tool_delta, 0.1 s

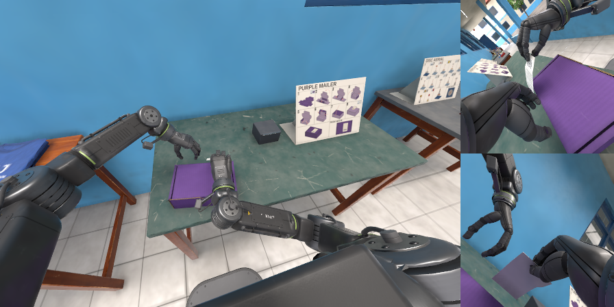R -47 416 352, -7 56 83, -12 -83 55, 0, tips 13 37 104, 17 45 105, 4 45 105, -10 44 102, -24 42 92. L -167 461 403, 0 100 0, -100 0 -6, 43, tips 12 -12 105, 18 -67 105, 3 -68 105, -11 -68 102, -23 -70 92. Base. Camera 1374, 0 74 67, 100 0 0

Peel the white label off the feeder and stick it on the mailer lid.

R539484476500498500501t500508497i500492497m500496498r500499499 L500501500500500500501t500500500i500500500m500499500r500500500l500501500 B500500500
